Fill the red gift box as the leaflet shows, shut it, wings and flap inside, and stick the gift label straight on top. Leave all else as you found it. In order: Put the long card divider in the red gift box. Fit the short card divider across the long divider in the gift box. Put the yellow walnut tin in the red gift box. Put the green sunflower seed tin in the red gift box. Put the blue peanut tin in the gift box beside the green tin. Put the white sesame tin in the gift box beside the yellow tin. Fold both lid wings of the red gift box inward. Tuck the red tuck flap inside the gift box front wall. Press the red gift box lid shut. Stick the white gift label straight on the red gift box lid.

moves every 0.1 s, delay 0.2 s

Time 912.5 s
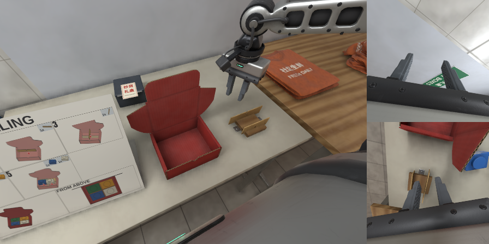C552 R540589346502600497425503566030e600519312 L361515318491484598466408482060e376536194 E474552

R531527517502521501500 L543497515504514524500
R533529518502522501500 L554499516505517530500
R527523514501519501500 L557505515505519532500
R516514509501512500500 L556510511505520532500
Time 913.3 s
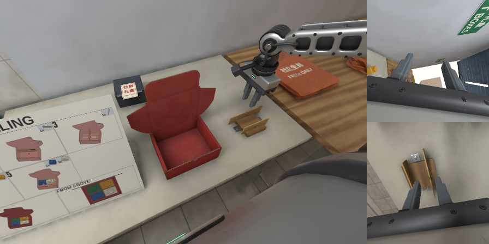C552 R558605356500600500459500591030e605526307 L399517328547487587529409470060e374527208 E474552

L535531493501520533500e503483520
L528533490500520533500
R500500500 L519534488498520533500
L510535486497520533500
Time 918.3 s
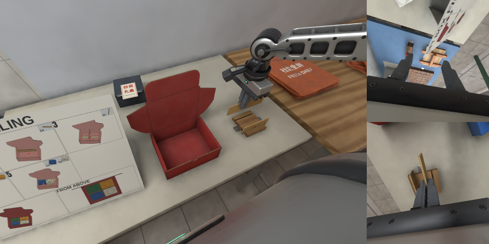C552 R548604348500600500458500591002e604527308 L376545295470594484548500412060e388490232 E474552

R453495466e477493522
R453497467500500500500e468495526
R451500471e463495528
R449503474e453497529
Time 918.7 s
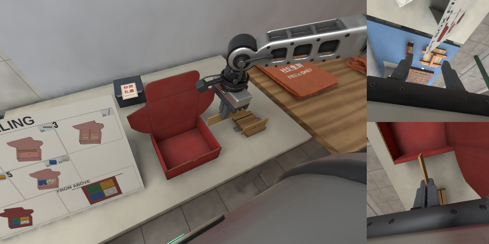C552 R529601334500600502457499590002e597525315 L376545295470594484548500412060e388490232 E474552

R447506477499501501500
R448508480498501501500
R459508485498501501500
R472506490
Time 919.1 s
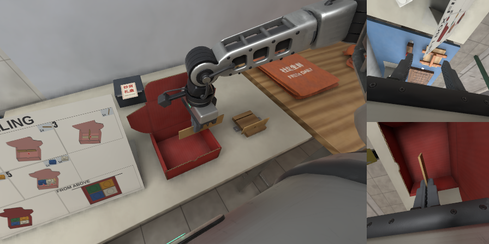C552 R506603322501600501458499591002e577524327 L376545295470594484548500412060e388490232 E474552

R485502495
hold
hold
hold
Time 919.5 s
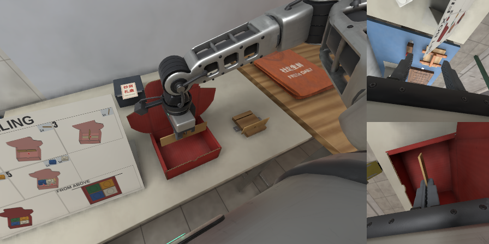C552 R495605319500600500458500591002e563526332 L376545295470594484548500412060e388490232 E474552

hold
R500507501
R500515501
R500524500
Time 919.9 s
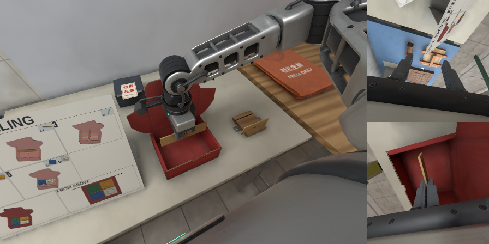C552 R495605319500600500458500591002e563526332 L376545295470594484548500412060e388490232 E474552

R501529499e494511501
R501530499
R500528500
R500522500
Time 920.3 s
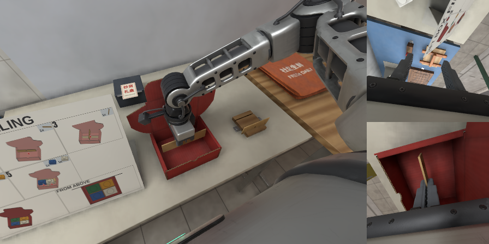C552 R496616319500600500458500591002e561531332 L376545295470594484548500412060e388490232 E474552

R500516500
R500510500
R500506500
R500503501
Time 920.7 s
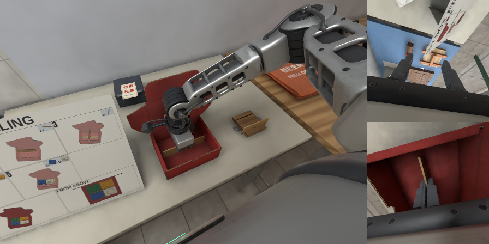C552 R496625319500600500458500591002e558536332 L376545295470594484548500412060e388490232 E474552

hold
hold
R500500500500500500523
hold
hold
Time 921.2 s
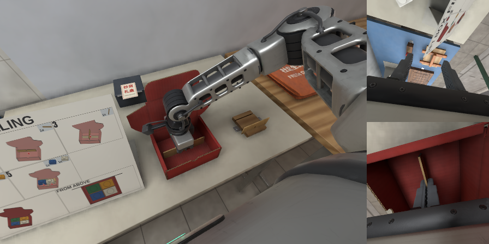C552 R496626319500600500458500591002e558537332 L376545295470594484548500412060e388490232 E474552

hold
R500499500
R500494500
R500487500
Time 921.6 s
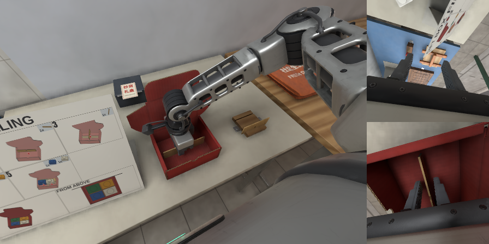C552 R496626319500600500458500591025e558537332 L376545295470594484548500412060e388490232 E474552

R500478500
R501470500
R507465502
R517466506500500500505
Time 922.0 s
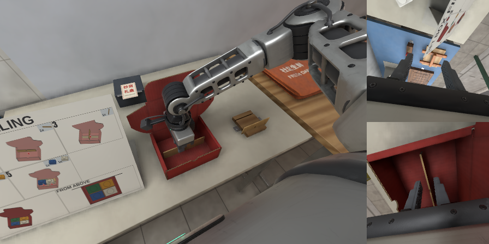C552 R496618319500600500458500591025e559534332 L376545295470594484548500412060e388490232 E474552

R533478511
R547491516e547491483
R553498518
R553499518
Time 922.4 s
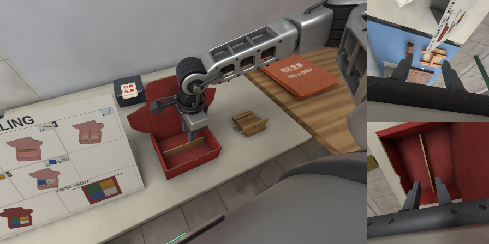C552 R506607322500600500458500591030e571527329 L376545295470594484548500412060e389490232 E474552

R554499518
R554499518
R553498518
R553498518500499499500
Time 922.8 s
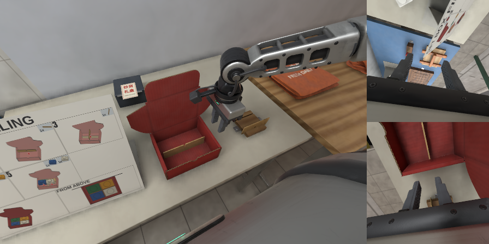C552 R530606330499600500458500591030e594526317 L376545295470594484548500412060e388490232 E474552

R553498518
R551499517
R541499514
R528499510
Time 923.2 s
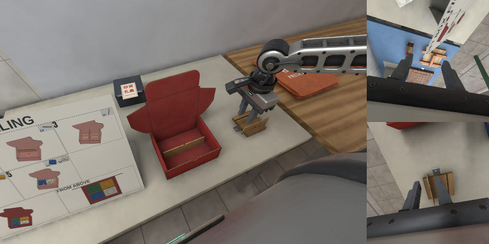C552 R553605338500600500458500591030e609529302 L376545295470594484548500412060e388490232 E474552

R514500505
hold
R500500500
hold
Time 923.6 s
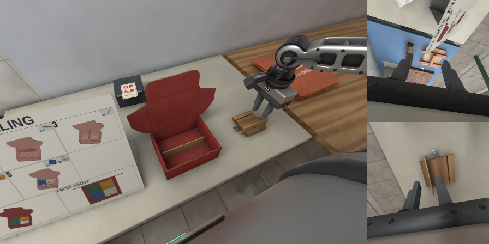C552 R564605342500600500457500590030e614530294 L376545295470594484548500412060e388490232 E474552

R500501500
R500508500
R500516500
R500524500
R499529500
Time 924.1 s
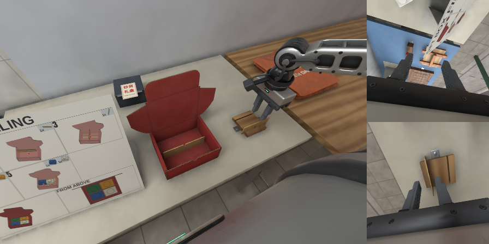C552 R564607342500600500457500591030e614530295 L376545295470594484548500412060e388490232 E474552

R500528500
R500524500
R500518500
R500512500
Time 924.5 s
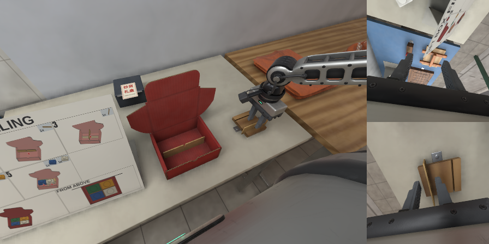C552 R564619342500600500458500591030e611530299 L376545295470594484548500412060e388490232 E474552

R500506500
hold
hold
R500499500500500500470
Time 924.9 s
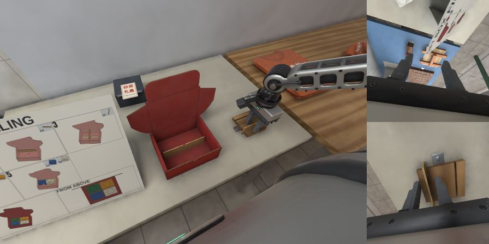C552 R563624342500600500457500591030e609531301 L376545295470594484548500412060e388490232 E474552

hold
hold
hold
hold
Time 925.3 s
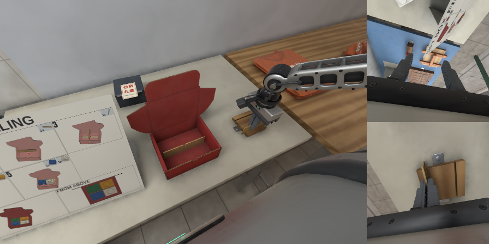C552 R563624342500600500457500591002e609531301 L376545295470594484548500412060e388490232 E474552

hold
R500492500
R500481500
R499470500
R497464499500499500500
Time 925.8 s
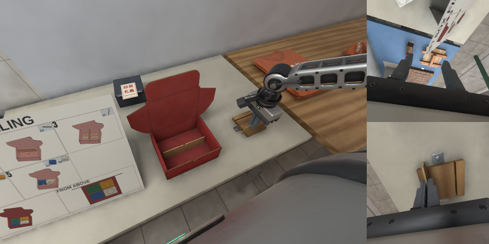C552 R564622342500600500457500591002e610531301 L376545295470594484548500412060e388490232 E474552

R490466495500494500500
R480472491500489500500
R467482486500482500500
R456490482500476500500
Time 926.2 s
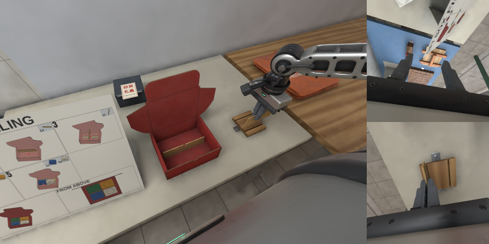C552 R561608341500600500454500589002e613530296 L376545295470594484548500412060e388490232 E474552

R450495479500473500500e479495531
R447497477499471500500e471492536 Le500498500
R447498478500470500500e466493537
R449499479500470500500e461495536
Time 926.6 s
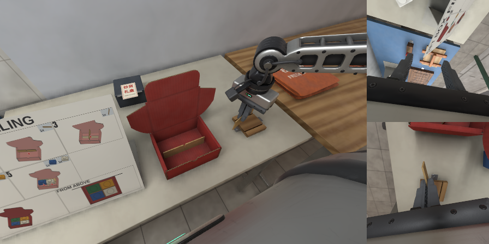C552 R544603333500600501427500569002e607529304 L376546295470594484548500412060e388490232 E474552

R454499480500470501500e462496530
R459500483500470501500
R465500486500470500500
R470501488499470500500
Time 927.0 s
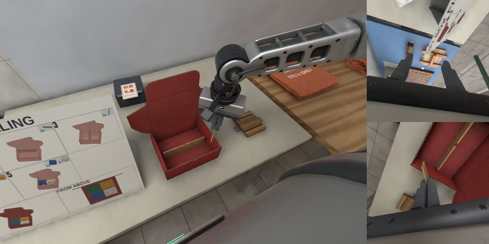C552 R522602324500600501404500529002e591525320 L376545295470594484548500412060e389490232 E474552

R475503490499470500500
R478503492500471500500
R483502494500477500500
R488501496500484500500
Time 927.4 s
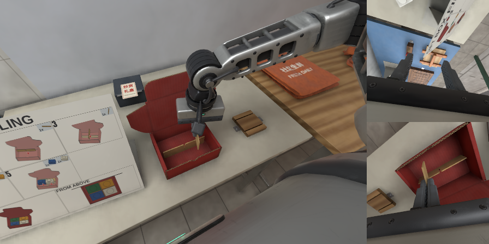C552 R508602318500600500401500483002e576525328 L376545295470594484548500412060e389490232 E474552

R494501498500492500500
R498500499
hold
R500500500
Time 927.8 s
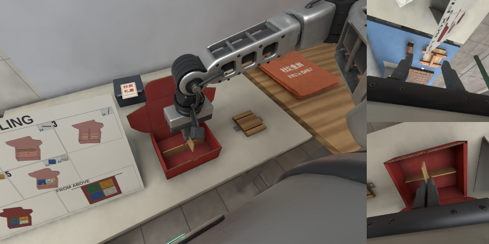C552 R503603316501600500409501458002e569525330 L376545295470594484548500412060e389490232 E474552

R500501500
R500505500
R500510500e498503501
R500517500e496506502
R501521500e496508501
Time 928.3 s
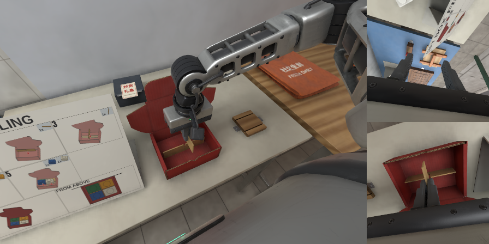C552 R502603316500600500409501458002e569526330 L376545295470594484548500412060e389490232 E474552

R501520500
R500516500
R500513500
R500511500
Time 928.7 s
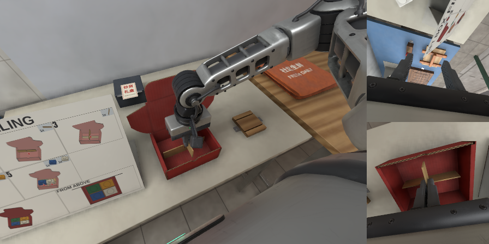C552 R503612316501600500409501458002e567529330 L376545295470594484548500412060e388490232 E474552

R500510500
R500511499
R500511500
R500510500
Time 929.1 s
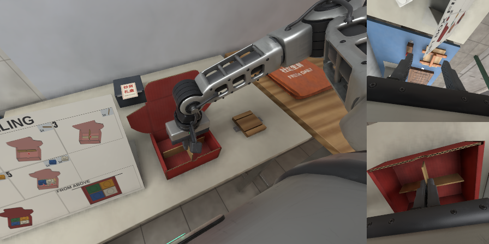C552 R503617316501600500409501458002e566532331 L376545295470594484548500412060e389490232 E474552

R500510500
R500510500
R500508500
R500505500
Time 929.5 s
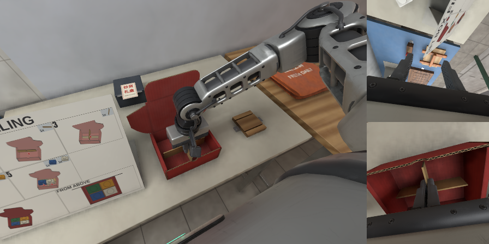C552 R503622316501600500409501458002e565535331 L376545295470594484548500412060e388490232 E474552

R500503500
R500501500
hold
hold
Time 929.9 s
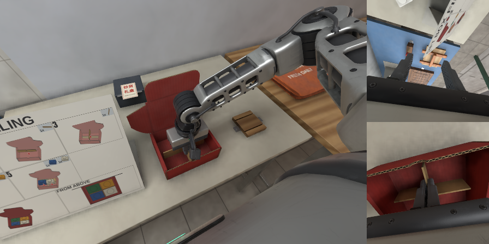C552 R502625316500600500409501458002e565536331 L376545295470594484548500412060e389490232 E474552

R500501500500500500523
hold
hold
hold
R500496500
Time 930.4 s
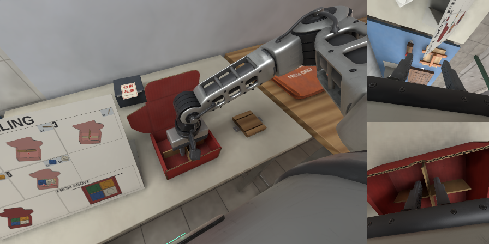C552 R503625316501600500409501458025e565537331 L376545295470594484548500412060e389490232 E474552

R500490500
R500480500
R500470500
R504462503499502501500
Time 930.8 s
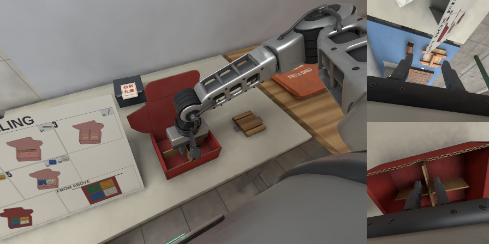C552 R503622316500600500409501458025e565535331 L376545295470594484548500412060e389490232 E474552

R512458509499505504500e531477491 Le500500499
R523462517498509508535
R533470525497514511500
R539475531496517513500
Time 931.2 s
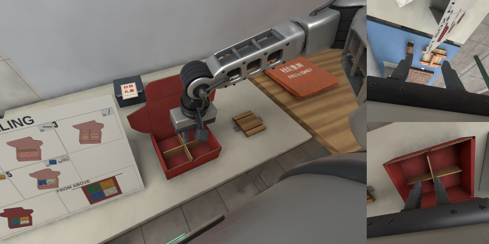C552 R506605319496600500407496463025e573527329 L376545295470594484548500412060e389490232 E474552

R541476532496517514500
R541476532497517513500
R540476533497517513500
R536478533498515512500
